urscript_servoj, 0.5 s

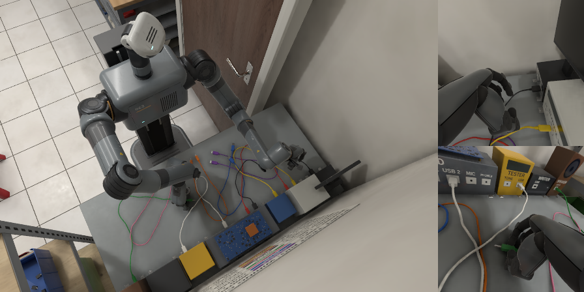R joints 104 28 -124 111 -124 64 -9, 449 -63 -1, 16 25 -96, 69 -72 -7, 0, tips 17 34 107, 25 56 109, 6 44 69, -13 40 61. L joints 22 24 -4 95 -14 -110 115, 578 431 121, 38 5 -92, 33 -94 9, 13, tips 17 -26 108, 26 -67 109, 6 -44 74, -13 -40 67. Torso joints 695. Base. Camera 674 -149 1342, -26 25 -93, 53 84 7
servoj([1.8163, 0.4965, -2.1660, 1.9378, -2.1727, 1.1160, -0.1503]) # right
rq_move(255) # right
set_thumb([0.017, 0.034, 0.107]) # right
set_index([0.025, 0.056, 0.109]) # right
set_middle([0.006, 0.044, 0.069]) # right
set_ring([-0.013, 0.040, 0.061]) # right
servoj([0.3759, 0.4135, -0.0685, 1.6638, -0.2401, -1.9197, 2.0011]) # left
rq_move(221) # left
set_thumb([0.017, -0.026, 0.108]) # left
set_index([0.026, -0.067, 0.109]) # left
set_middle([0.006, -0.044, 0.074]) # left
set_ring([-0.013, -0.040, 0.067]) # left
set_torso([0.695])
set_base([0.000, 0.000, 0.0000])

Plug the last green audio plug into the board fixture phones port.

servoj([1.8273, 0.4693, -2.0842, 1.7935, -1.9427, 1.2678, -0.1620]) # right
set_thumb([0.019, 0.046, 0.102]) # right
set_index([0.024, 0.043, 0.102]) # right
set_middle([0.006, 0.044, 0.065]) # right
set_ring([-0.013, 0.041, 0.057]) # right
servoj([0.3773, 0.4132, -0.0695, 1.6615, -0.2403, -1.9195, 2.0016]) # left
set_thumb([0.016, -0.026, 0.108]) # left
set_base([0.000, 0.000, 0.0004])
